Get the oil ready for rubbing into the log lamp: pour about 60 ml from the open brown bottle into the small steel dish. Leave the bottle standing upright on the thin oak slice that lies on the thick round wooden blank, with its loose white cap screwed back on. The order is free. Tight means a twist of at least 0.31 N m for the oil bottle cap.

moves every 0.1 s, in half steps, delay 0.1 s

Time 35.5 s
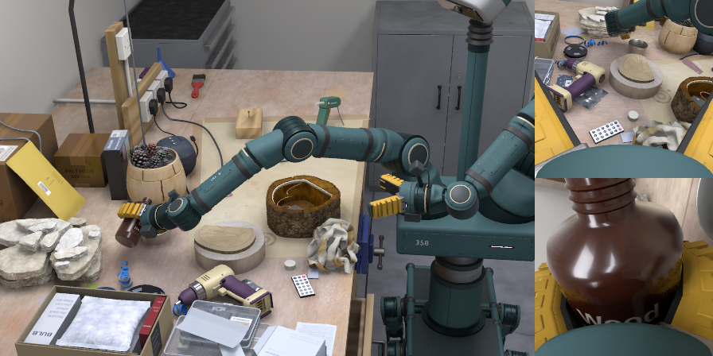C530 R397779688421537548552582522058e507724690 L551730628406509533533500594087e658687656

R502486505519500490500
R502494501
hold
hold
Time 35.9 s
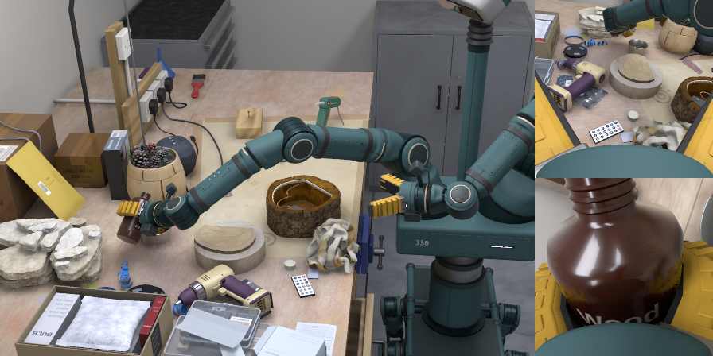C530 R397777689423536553557576532058e507724689 L551730628406509533533500594087e658687656

R497508496486500509500
R497516494475500514500
R497520492467500516500
R497516494467500516500e500492509
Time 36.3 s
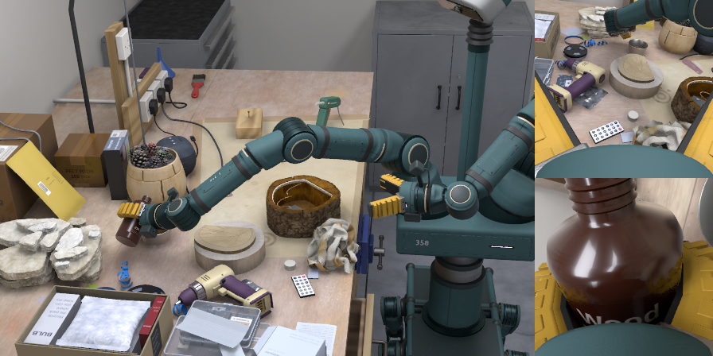C530 R397779688421537549552582523058e507724689 L551730628406509533533500594087e658687656

R498514495465500516500
R499510497467500516500
R499506497467500516500
R499504497468500515500
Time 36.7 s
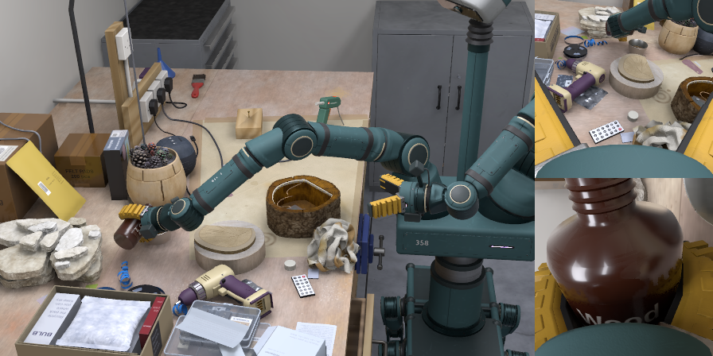C530 R396782687416538539542591501058e507723690 L551730628406509533533500594087e658687656

R499500497465500516500
R500498500467500516500
R500496500467500516500
R500494500469500516500
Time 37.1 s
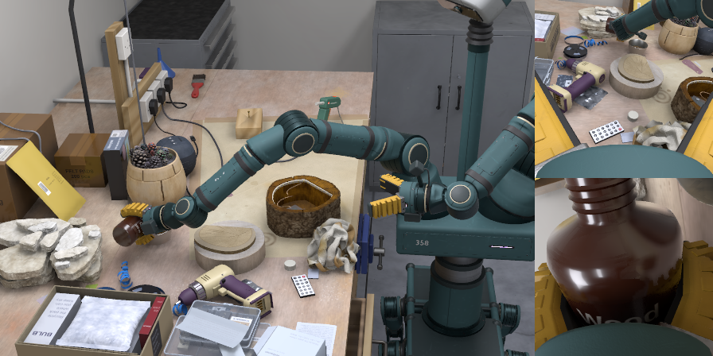C530 R396782686413537531533593481058e508720691 L551730628406509533533500594087e658687656

R500494500479500510500
hold
hold
R500502500503500499500
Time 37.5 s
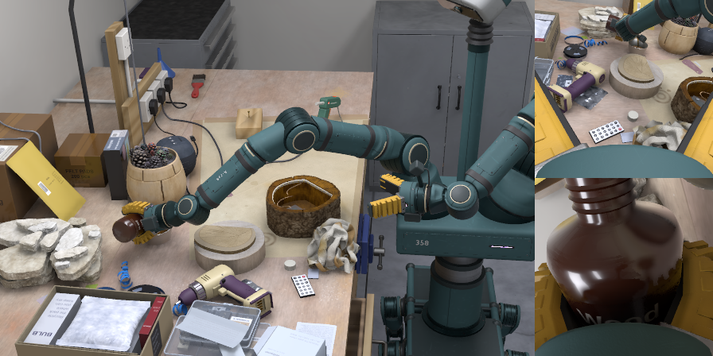C530 R396781686410535526526591468058e509718691 L551730628406509533533500594087e658687656

R500504500513500493500
R502504501524500488500
R502504501532500485500
R500502500533500484500
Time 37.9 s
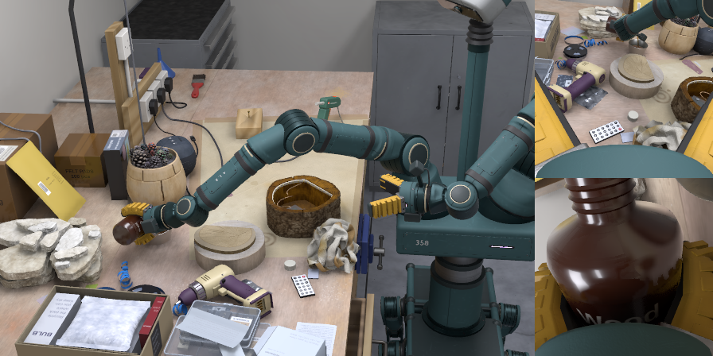C530 R396782686412537530532592478058e509719690 L551730628406509533533500594087e658687656

R499500502533500484500
R501496503533500484500
R503492504533500484500
R503490504533500484500
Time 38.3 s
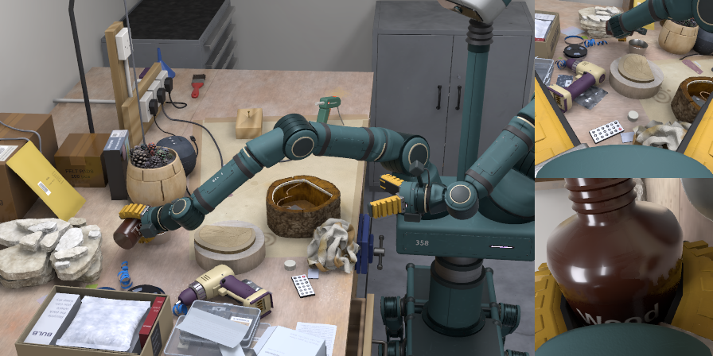C530 R396782687417539539542591501058e508722690 L551730628406509533533500594087e658687656

R503488504533500484500
R502484505533500484500
R503480506532500485500
R503480506530500486500
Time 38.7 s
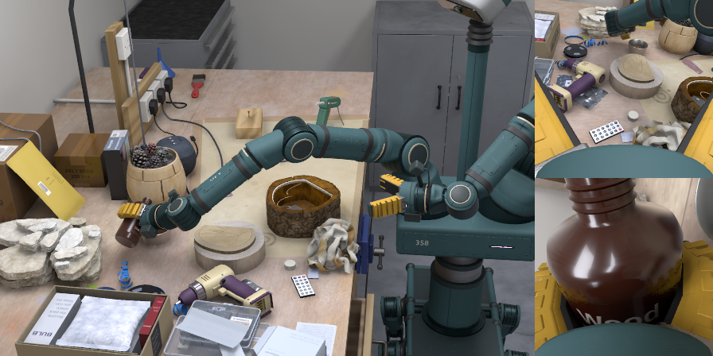C530 R397779688421538548553582522058e507724689 L551730628406509533533500594087e658687656

R503488504521500490500
hold
hold
R500498500
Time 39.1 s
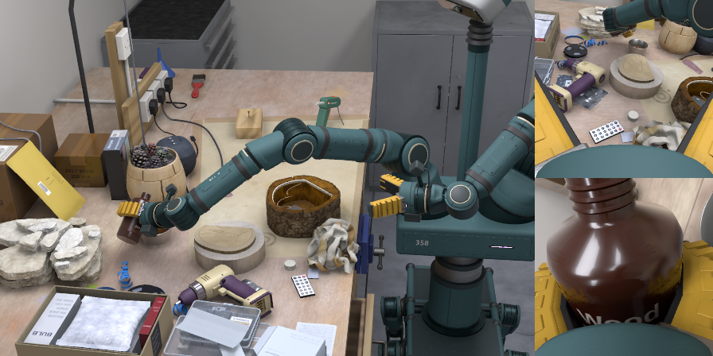C530 R397777689423536553557576532058e507725689 L551730628406509533533500594087e658687656

hold
hold
R500496500506500497500
R503490499513500493500
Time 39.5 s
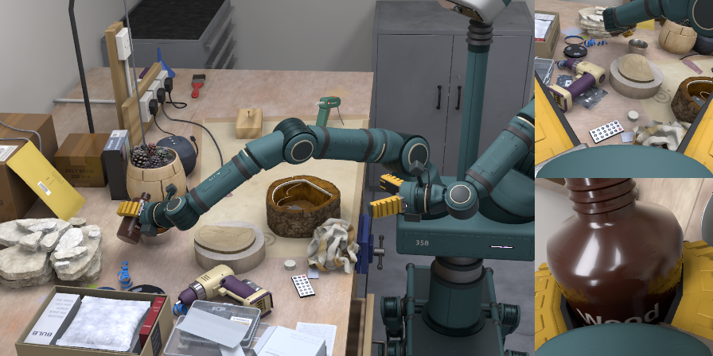C530 R397777689423536553557576532058e507725689 L551730628406509533533500594087e658687656

R511482497522498489500
R523472494532496487500
R551464493536494487500
R578462493536492487500
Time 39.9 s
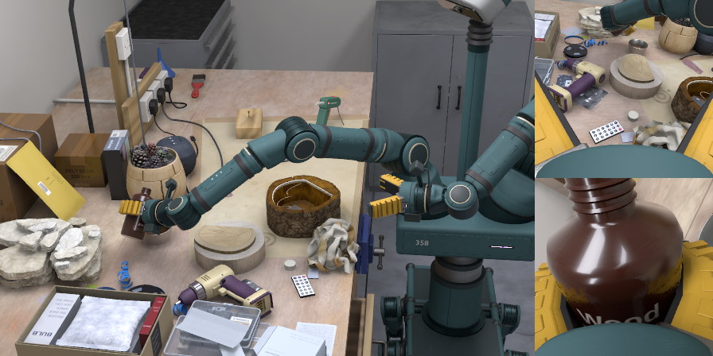C530 R401773688425531558562563546058e508723688 L551730628406509533533500594087e658687656

R592460492535490489500e553414498
R597460492535488489500
R599464491535488489500
R600472489535488489500
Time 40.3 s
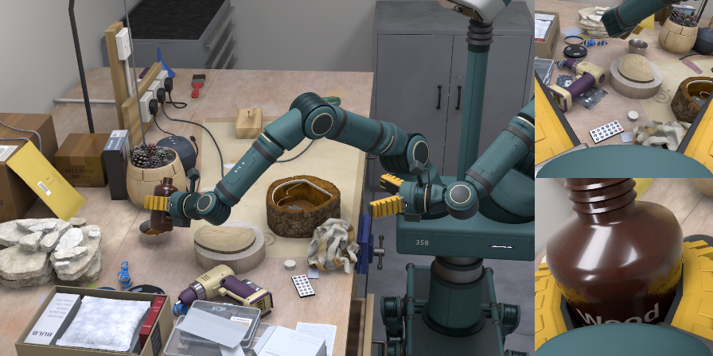C530 R419765686422523558561544565058e519706687 L551730628406509533533500594087e658687656

R608490488535488489500
R609506489535490489500
R611518490537490490500
R607524490534490491500
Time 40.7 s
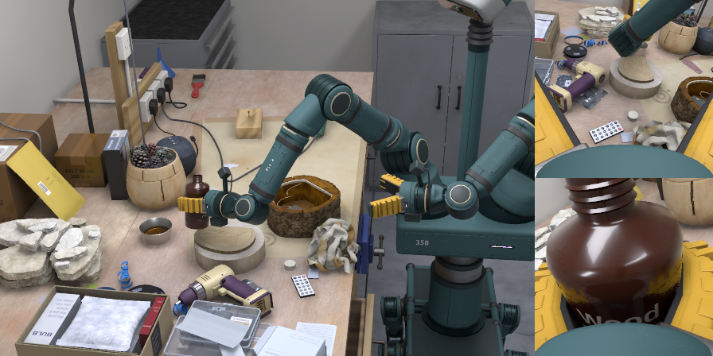C530 R442763684418515556557521579058e529695688 L551730628406509533533500594087e658687656

R598528490530490491500
R579530491524492492500
R547532495514496494500
R519532499505500498500
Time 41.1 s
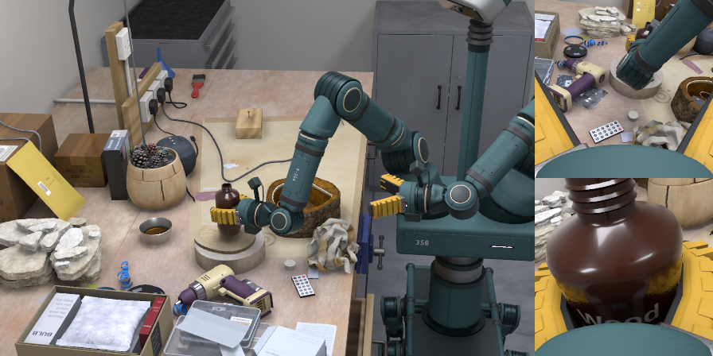C530 R460769682415509552552501585058e535692685 L551730628406509533533500594087e658687656

R504524500
R500514500500500500522
R500506500
hold
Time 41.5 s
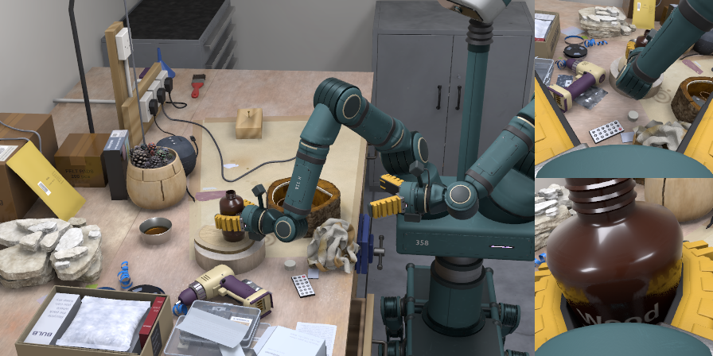C530 R461773682415508552552500585058e534694682 L551730628406509533533500594087e658687656

hold
hold
hold
hold
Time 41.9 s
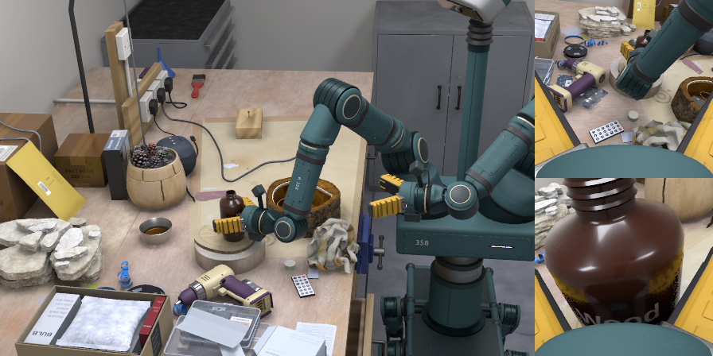C530 R461773682415509552552500585087e534695682 L551730628406509533533500594087e658687656

hold
R510500494
R523496487
R541492474499500497500
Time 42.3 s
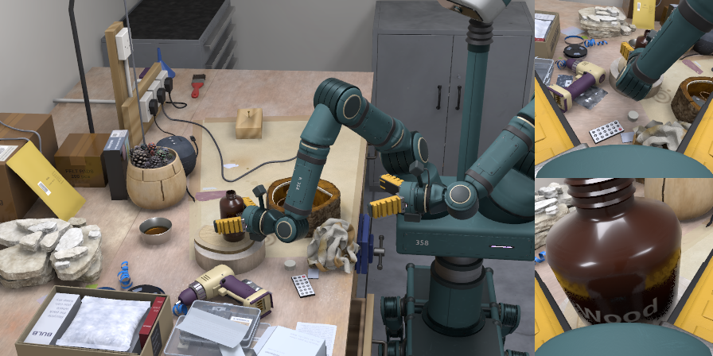C530 R463773681415509552552500585087e534694681 L551730628406509533533500594087e658687656

R553490467498500495500e517484507
R559490465497498489500
R556488470493498483500
R551486475489496474500
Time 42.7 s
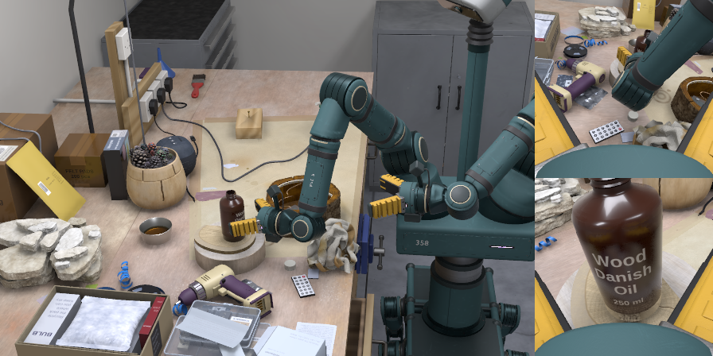C530 R474771675415515551551499586087e538691683 L551730628406509533533500594087e658687656

R541486481485494468500
R534488486484494465500
R533490488484494465500
R533492488484494465500
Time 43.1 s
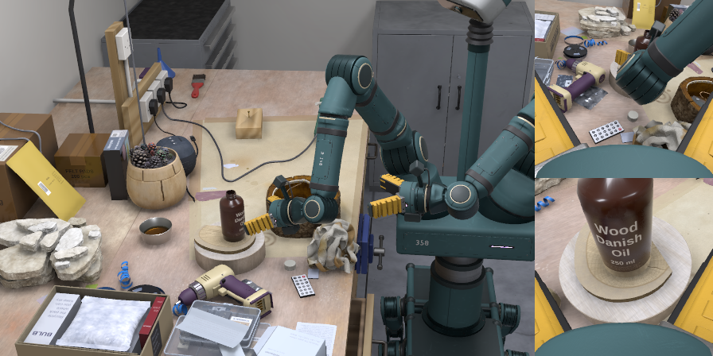C530 R482769671419538545547496588087e542683693 L551730628406509533533500594087e658687656

R532496487485494463500
R528504490485494463500
R523512490484494465500
R523518491484494465500
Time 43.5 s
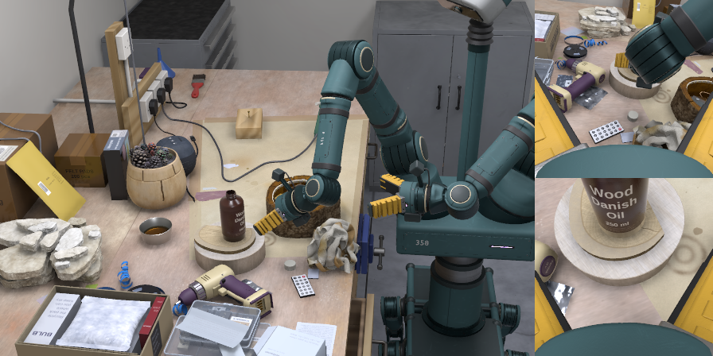C530 R489768669430562536542494591087e544678704 L551730628406509533533500594087e658687656

R520522492484492465500
R520524492484492465500
R518526491485494463500
R518524491485494463500
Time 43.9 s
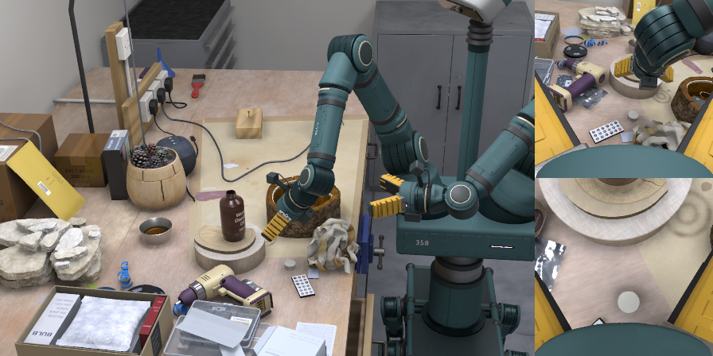C530 R492773667444579527536494593087e544676710 L551730628406509533533500594087e658687656

R519524494484494465500
R519524494483494464500
R520524492484494465500
R520526492485494463500
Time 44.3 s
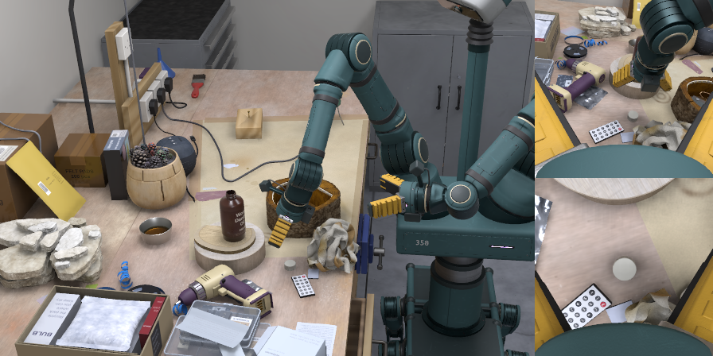C530 R497778666469594514530496595087e543676713 L551730628406509533533500594087e658687656

R520526492485494463500
R517522493485494468500
R514518494487494473500
R511512497490496479500
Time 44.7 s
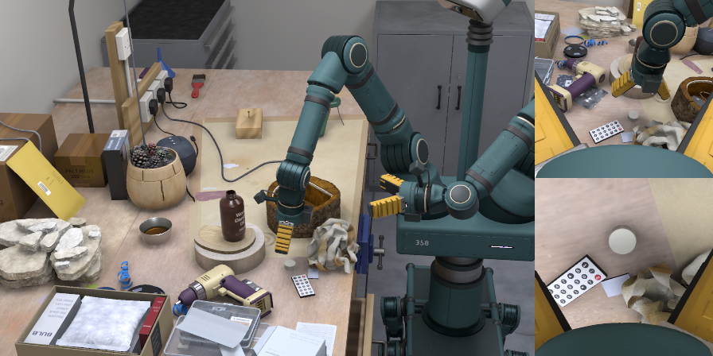C530 R501783664492600503525499597087e541677713 L551730628406509533533500594087e658687656

R508508497494498486500
hold
hold
hold
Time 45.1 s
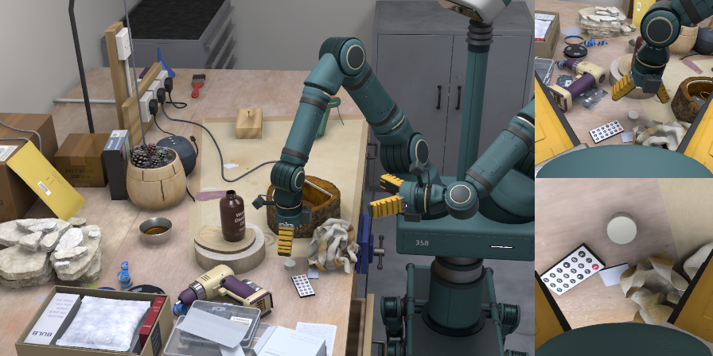C530 R502785664500600500524500597087e539678713 L551730628406509533533500594087e658687656

R499514502500500500460
R497530501500500500460
R496548498500500500460
R496558498
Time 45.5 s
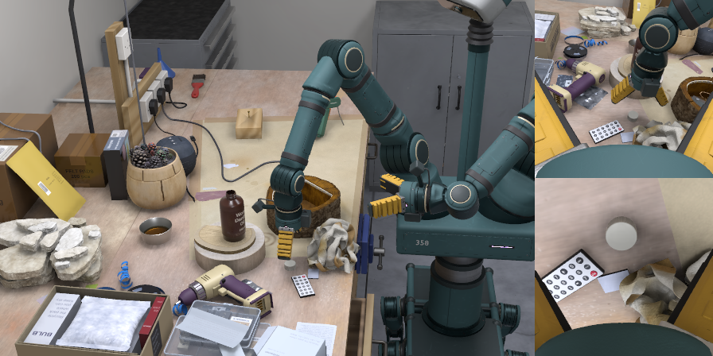C530 R502789664500600500524500597087e538679711 L551730628406509533533500594087e658687656

R500554500
R499546502500500500466
R500530500
R500520500
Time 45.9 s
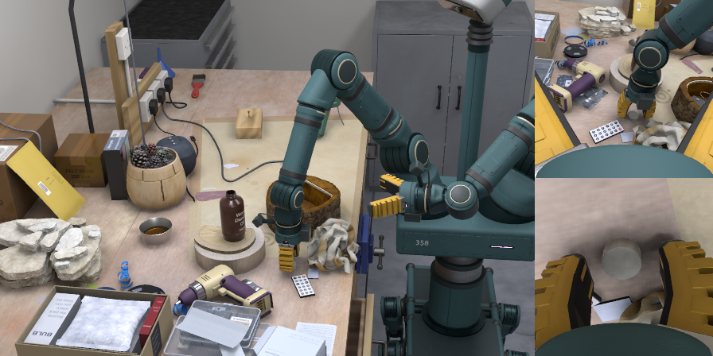C530 R501798664500600500524500597049e534683705 L551730628406509533533500594087e658687656

hold
R500502500
hold
R500500500500500500460
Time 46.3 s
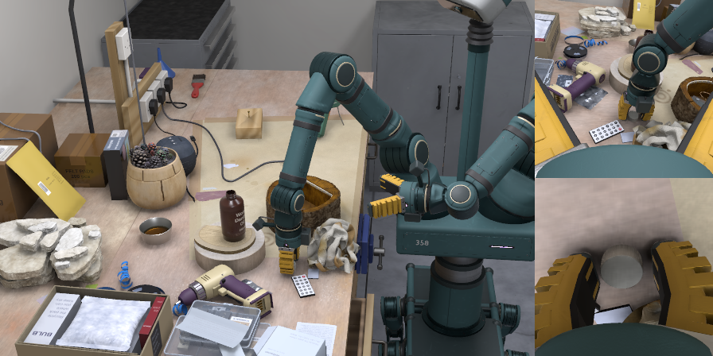C530 R501801664500600500524500597041e533685703 L551730628406509533533500594087e658687656

R500500500
hold
hold
hold
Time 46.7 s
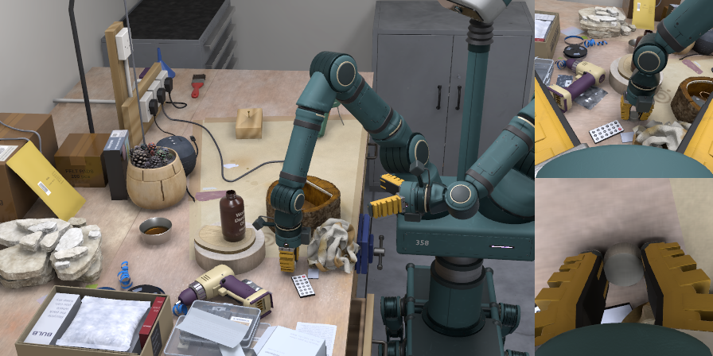C530 R501801664500600500524500597025e533684703 L551730628406509533533500594087e658687656

hold
R500492500
R498476499 L497502501
R497444501500498500500 L492504507
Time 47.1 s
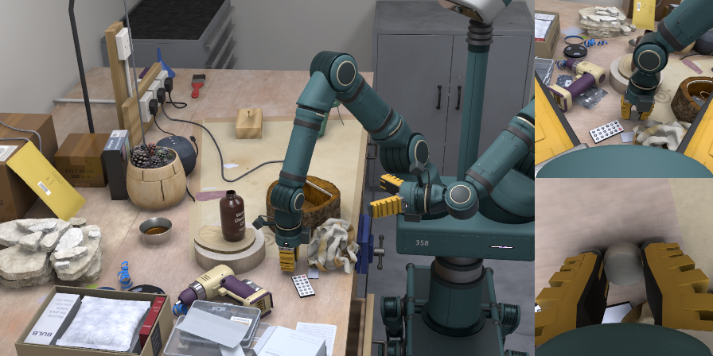C530 R501799664500600500524500597024e533684704 L551730628406509533533500594087e658687656

R496418503 L483510516
R491400504500496500500 L466522530
R487394504500494500500 L447532540
R483388507500494500500 L432540553
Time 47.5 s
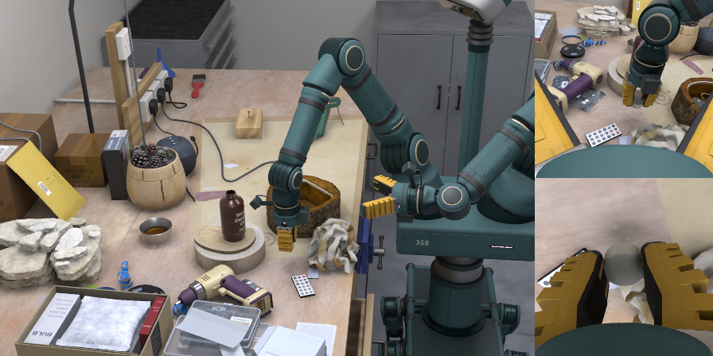C530 R500782664500600499522501598024e539678712 L546733632406509533533500594087e655688656

R479392510501492498500 L427544559
R470394514503490499500 L422548563
R457404518503490499500 L421548560
R442410524500488500500 L420550562
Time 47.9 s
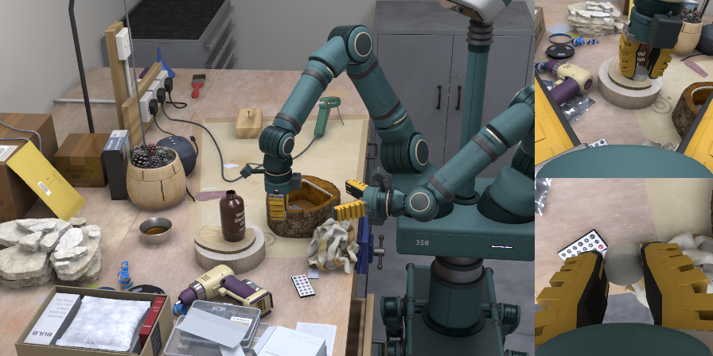C530 R495759667500600500516500599024e545674723 L530742644406509533533500594087e644693654

R431420532500488500500 L423548561e432532510
R422434536500488500500 L423546561
R414450539500488500500 L421546560
R413470538502488501500 L419548560
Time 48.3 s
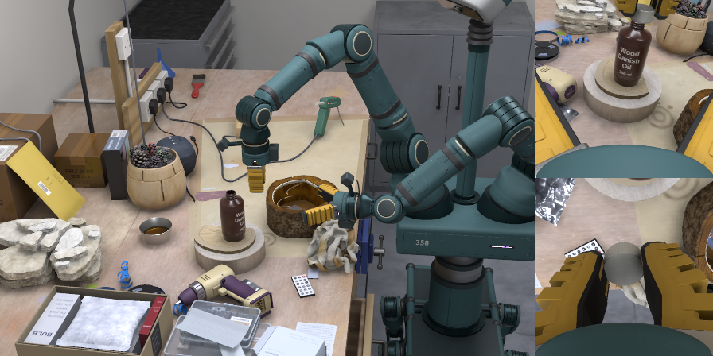C530 R480743673500600499507501600024e545674725 L514752657406509533533500594087e630700655

R421486535502492501500 L421548556
R441496526500494500500 L419546552
R461500518 L414548548
R482502509 L421544535500498500500
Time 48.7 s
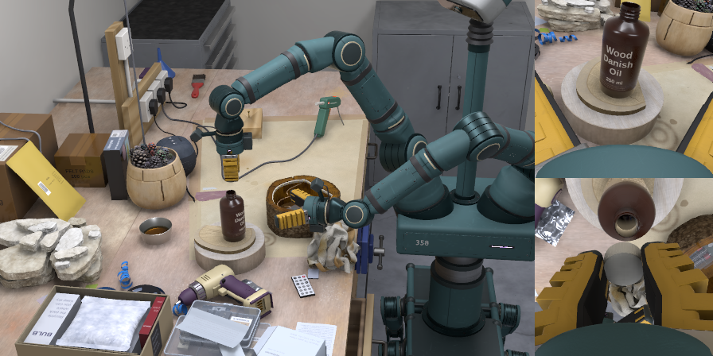C530 R467740679500600500502500600024e540677720 L499761667406509533533500594087e615711659

L432538526
R500498500 L451526517e458542528
L469514511
L485506503
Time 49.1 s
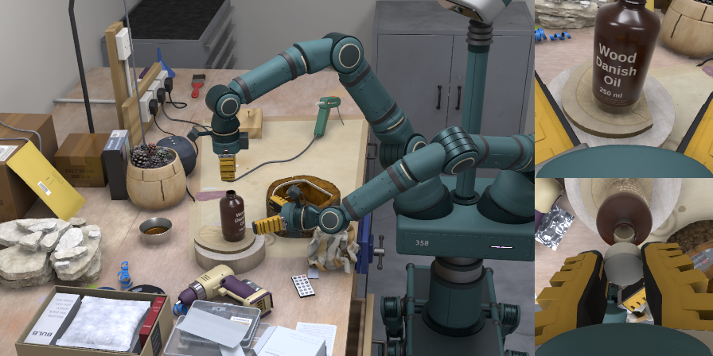C530 R464740680500600500501500600024e538678719 L483770674406509533533500594087e603723665

hold
hold
hold
L486506506
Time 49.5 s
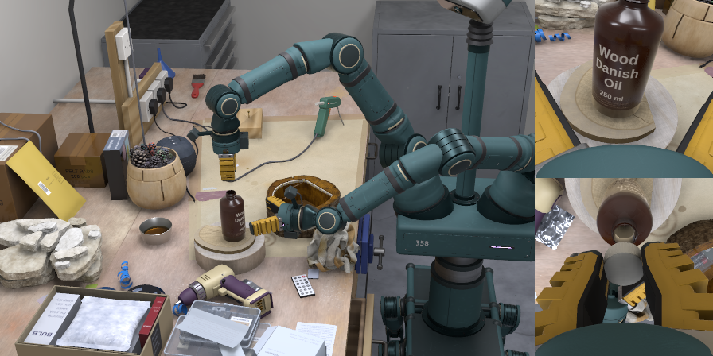C530 R464740680500600500501500600024e538678719 L482770674406509532533500595087e601724666

L467512512
L446520521
L432520526
L431516525
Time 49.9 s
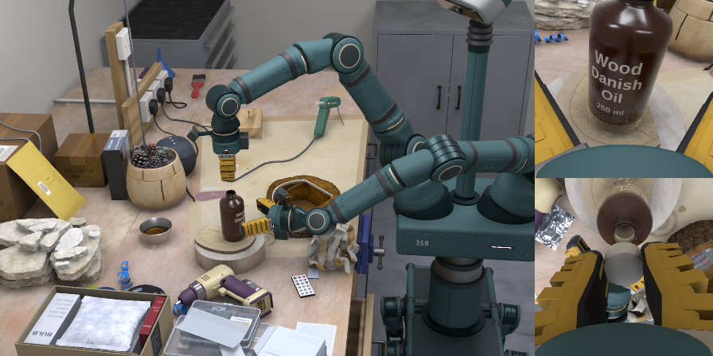C530 R464740680500600500501500600024e538678719 L474773677406509533533500594087e597730669

L437510521
L454504514
L468502510
L484500505
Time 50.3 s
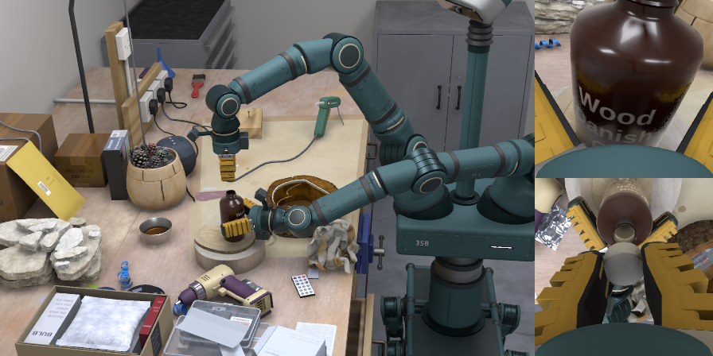C530 R464740680500600500501500600024e538678719 L463775681406509533533500594087e588745680

hold
hold
L500500500500500500460
L500500500500500500460
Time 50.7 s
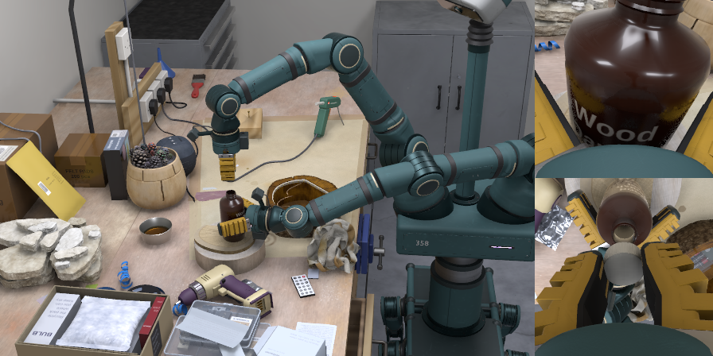C530 R464740680500600500501500600024e538678719 L461775681406509532533500595087e587748682

L500500500500500500460
hold
L500500500500500500460
L500500500500500500490
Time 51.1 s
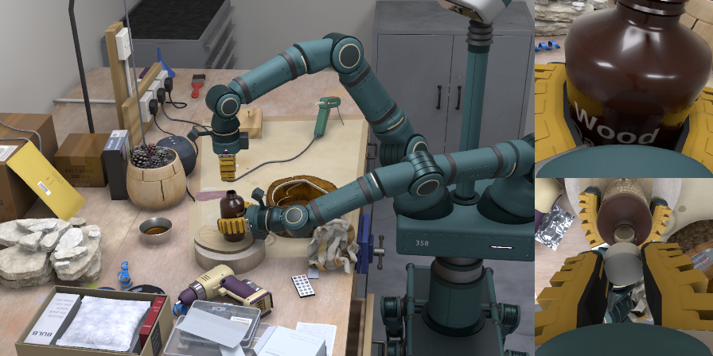C530 R464740680500600500501500600024e538678719 L461775681406509532533500595061e587748682

L500500500500500500490
L500500500500500500490
hold
hold
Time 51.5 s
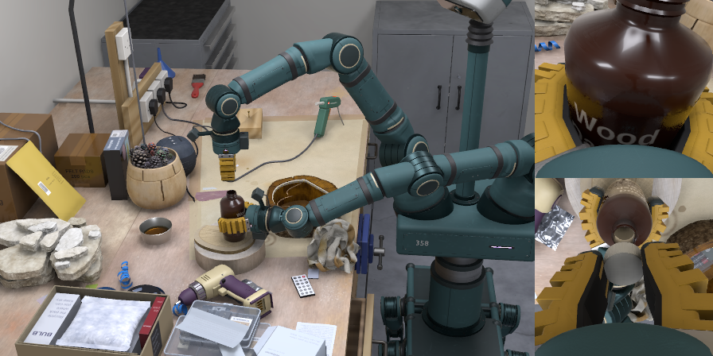C530 R464740680500600500501500600024e538678719 L461775681406509532533500595058e587748682

hold
hold
hold
R502514501
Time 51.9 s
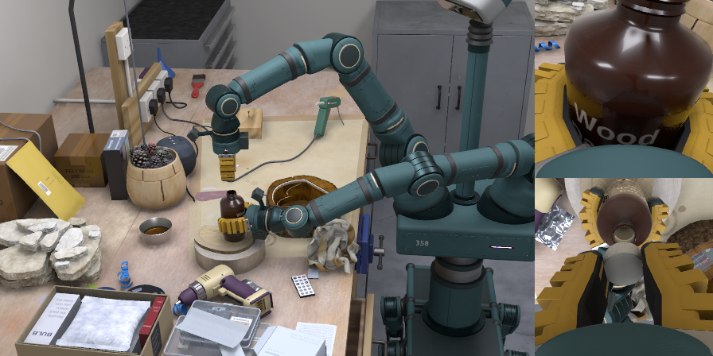C530 R464740680500600500501500600024e538678719 L461775681406509532533500595058e587748682

R502530501
R504546500
R504550500
R504544502
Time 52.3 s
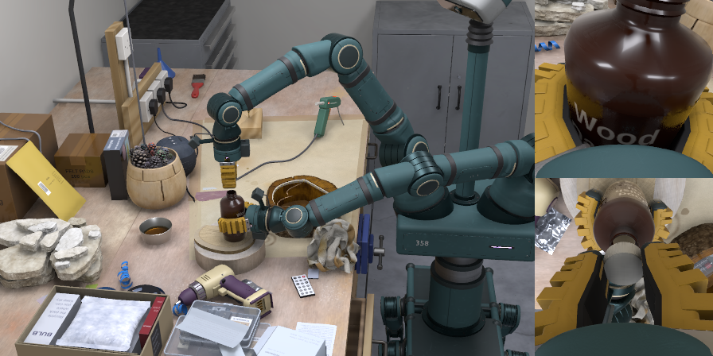C530 R465747680500600500501500600023e538678718 L461775681406509532533500595058e587748682

R502532501
R500520500
R500514500500506500500
R500508500500542500500
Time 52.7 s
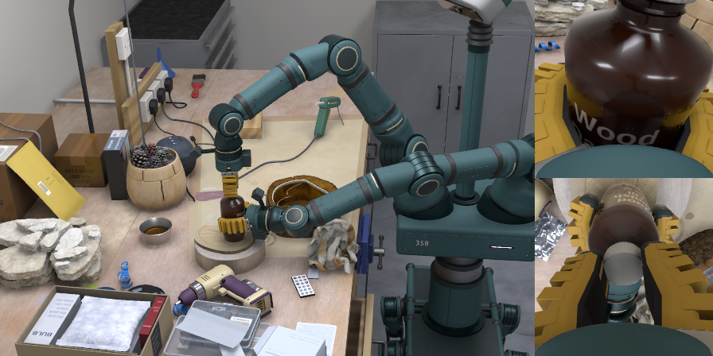C530 R465753680500600500502500600023e537679718 L461775681406508532533500595058e587748682

R500504500500580500500
R500504500500600500500
R500504500501606498500
R500504500501606498500
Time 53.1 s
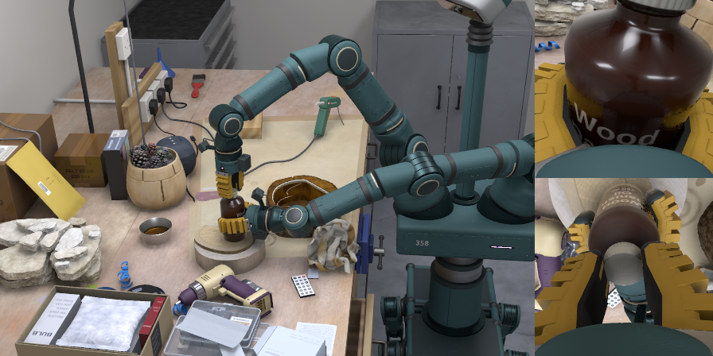C530 R465753680500600499554501584024e537679717 L461775681406509532533500595058e587748682

R500504500502608501500
R500504500502604501500
R500504500500606500500
R500504500501606498500
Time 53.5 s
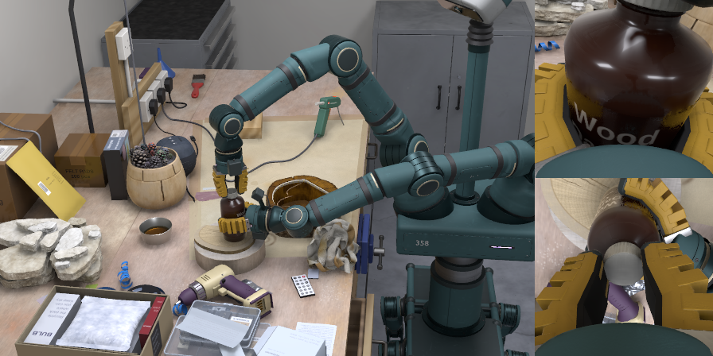C530 R465753680500600500597500525024e537679716 L461775681406509533533500595058e587748682

R500504500501608498500
R500504500500608500500
R500504500500608500500
R500504500501608498500
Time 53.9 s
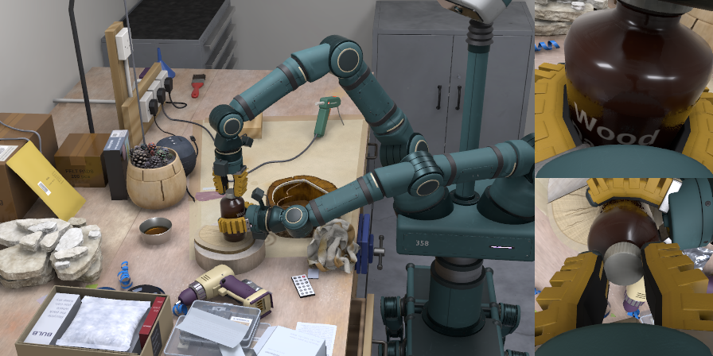C530 R465754680500600499588500452024e538679715 L461775682406509533533500595058e587748682

R500504500501606498500
R500504500501606498500
R500504500500606500500
R500504500500606500500
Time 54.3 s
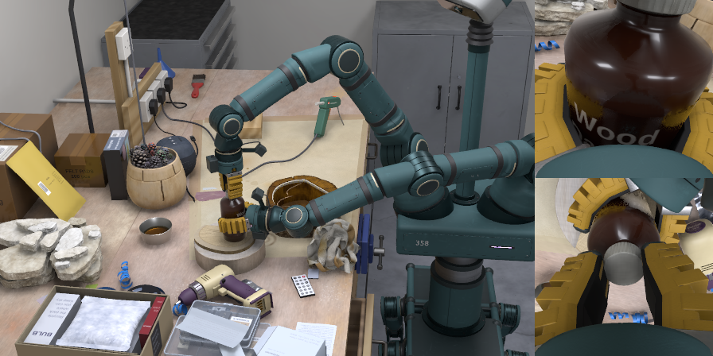C530 R465754680500600500531500405024e538679714 L461775682406509532533500595058e587748682

R500504500501608498500
R500504500501608498500
R500504500500608500500
R500504500500606500500
